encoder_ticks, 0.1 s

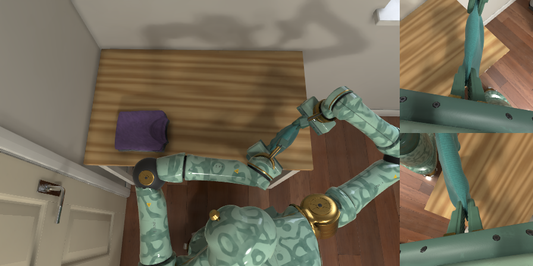R joints 68 85 -25 125 156 -125 -19, 371 -347 1084, 16 26 -95, 94 26 23, 8. L joints 121 -10 -81 107 101 -86 70, 328 -215 1089, 34 -50 -79, -94 -25 -24, 7. Torso joints 262. Base. Camera 184 67 2015, 30 -10 -95, -39 -92 -3
2824,3017,1762,3472,3825,630,1831,8,3428,1931,1124,3260,3201,1067,2840,7,262,0,0,2048

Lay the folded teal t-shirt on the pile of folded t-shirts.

2825,3017,1762,3473,3826,629,1831,6,3429,1931,1124,3261,3200,1067,2842,5,262,19,-13,2128
